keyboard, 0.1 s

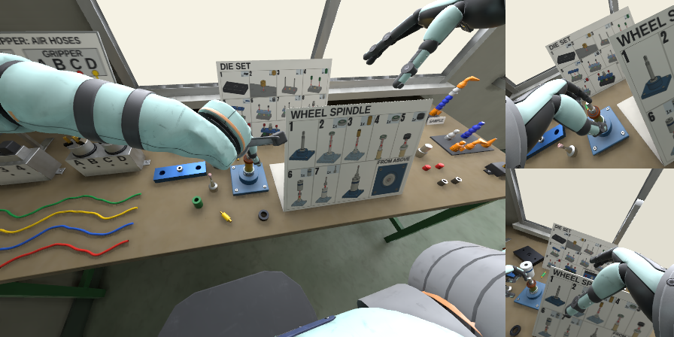R 218 106 299, -47 88 0, -1 0 100, 81, tips 13 -10 103, 18 89 104, 3 90 105. L 18 308 289, 39 92 10, 20 3 -98, 30, tips 13 -10 105, 12 -68 106, 5 -37 62. Base. Head -15 44. Camera 492, 3 79 62, 100 -4 0

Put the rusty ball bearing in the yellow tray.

L> a4 f5 w13 q2 l2
